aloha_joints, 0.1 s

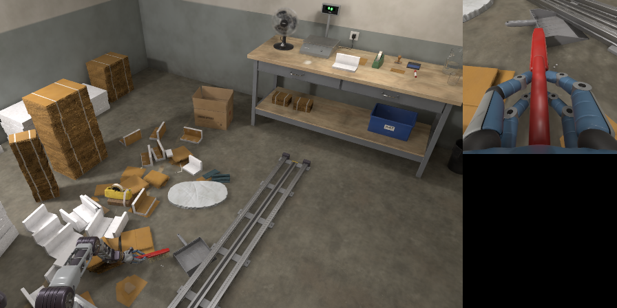R joints 58 103 54 86 -49 61, 477 -661 94, -47 -66 -58, -82 58 1, 15, tips 18 -16 146, 18 15 146, -18 4 145, -18 -5 146. Torso joints 26. Base. Camera -800 329 2169, 39 -69 -61, -87 -50 0
[1.005, 1.799, 0.945, 1.498, -0.858, 1.068, 0.12, 0.018, -0.016, 0.146, 0.018, 0.015, 0.146, -0.018, 0.004, 0.145, -0.018, -0.005, 0.146, 0.026, 0.000, 0.000, 0.000]

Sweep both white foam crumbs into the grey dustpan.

[1.005, 1.794, 0.971, 1.465, -0.861, 1.096, 0.00, 0.018, 0.013, 0.131, 0.015, -0.027, 0.117, -0.018, -0.033, 0.115, -0.018, 0.032, 0.116, 0.026, 0.000, 0.000, 0.000]
